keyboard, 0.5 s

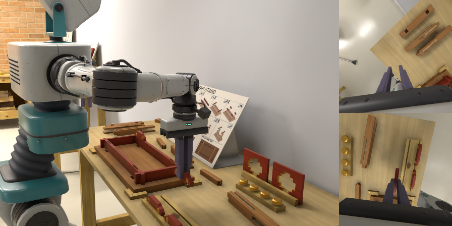R 44 389 916, 0 100 -1, -89 0 -45, 11. L -402 336 1625, 0 100 0, 99 0 -12, 25. Base. Camera 494, 0 22 97, 100 -1 0

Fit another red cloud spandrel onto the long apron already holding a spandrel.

R> a15 r10 w117 x11
